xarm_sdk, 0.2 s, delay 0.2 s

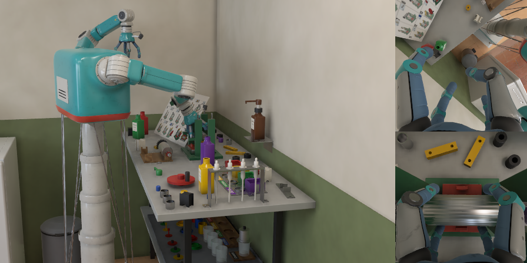R 543 -46 103, 48 -12 -87, -77 -53 -36, 94, tips 0 -54 123, 54 0 123, 0 54 123, -54 0 123. L 309 348 477, 0 0 -100, -12 -99 0, 26, tips 0 20 123, 65 0 123, 0 -20 123, -66 0 123. Base. Camera -662 -2252 646, 46 86 -21, 88 -47 0
right.set_servo_cartesian([542.7, -46.5, 102.9, -157.5, -20.2, -63.7])
right.set_gripper_position(637)
right.move_thumb(0.0, -54.1, 123.4)
right.move_index(54.0, 0.0, 123.1)
right.move_middle(0.0, 53.8, 123.3)
right.move_ring(-53.9, 0.0, 123.4)
left.set_servo_cartesian([309.4, 347.6, 476.6, 179.9, 0.2, -7.0])
left.set_gripper_position(175)
left.move_thumb(0.0, 19.5, 123.0)
left.move_index(64.6, 0.0, 122.8)
left.move_middle(0.0, -19.8, 123.1)
left.move_ring(-66.0, 0.0, 123.1)
base.move(0.0, 0.0, 0.0)

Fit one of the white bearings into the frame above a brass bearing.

right.set_servo_cartesian([543.4, -46.7, 143.3, -157.5, -20.2, -63.8])
right.set_gripper_position(639)
right.move_thumb(0.0, -54.8, 123.4)
right.move_index(54.2, 0.0, 123.1)
right.move_middle(0.0, 54.0, 123.3)
right.move_ring(-54.2, 0.0, 123.4)
left.set_servo_cartesian([309.4, 347.5, 476.7, 179.9, 0.2, -7.0])
left.move_index(63.9, 0.0, 122.8)
left.move_middle(0.0, -19.4, 123.9)
left.move_ring(-65.1, 0.0, 123.0)
base.move(-0.1, 0.0, 0.0)
